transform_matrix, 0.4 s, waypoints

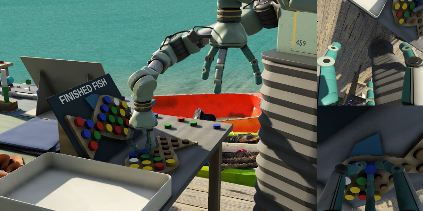R 471 -368 27, 0 0 -100, -88 48 0, 23, tips 0 -18 145, 16 10 146, -18 11 145. L 451 -6 341, 0 0 -100, 0 -100 0, 142, tips 0 82 147, 71 -41 147, -71 -41 147. Base. Camera 1198 739 601, -56 -78 -30, -81 58 -1
right matrix: -0.478 -0.878 0.001 0.471 -0.878 0.478 -0.001 -0.368 0.000 -0.001 -1.000 0.027; gripper: 0.023; thumb: 0.000 -0.018 0.145; index: 0.016 0.010 0.146; middle: -0.018 0.011 0.145
left matrix: 1.000 0.001 0.000 0.451 0.001 -1.000 0.001 -0.006 0.000 -0.001 -1.000 0.341; gripper: 0.142; thumb: 0.000 0.082 0.147; index: 0.071 -0.041 0.147; middle: -0.071 -0.041 0.147
base: 0.000 0.000 0.000

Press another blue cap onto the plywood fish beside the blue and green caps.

right matrix: -0.476 -0.879 -0.002 0.470 -0.879 0.476 -0.003 -0.367 0.004 0.001 -1.000 0.009; gripper: 0.008; thumb: 0.000 0.004 0.133; index: -0.012 -0.007 0.126; middle: 0.010 -0.006 0.127
left matrix: 1.000 0.000 -0.002 0.452 0.000 -1.000 0.002 -0.006 -0.002 -0.002 -1.000 0.340
